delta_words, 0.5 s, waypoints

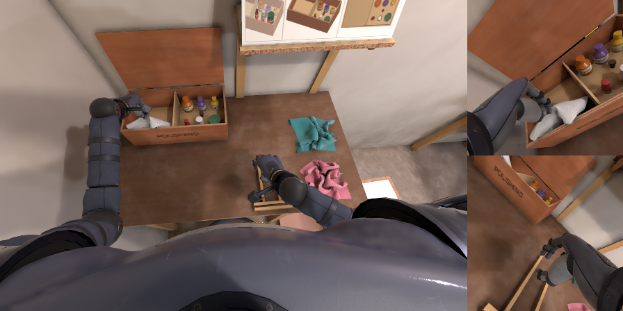R 98 676 237, -5 99 12, -32 -13 94, 30, tips 15 24 125, 24 69 125, 6 69 125, -10 41 66, -21 39 59. L -349 621 453, -1 100 9, 7 9 -99, 0, tips 14 -41 124, 24 -47 125, 6 -49 126, -10 -42 56, -22 -42 51. Base. Head -6 66. Camera 782, 0 91 41, 100 0 0

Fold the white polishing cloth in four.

R right 0 close 1t500499499i500501500m500500500r500500500l500500500 L left 3 down 35 away 36 tipaway 3t508455471i492521488m496524484r499500500l500500500 B500500500
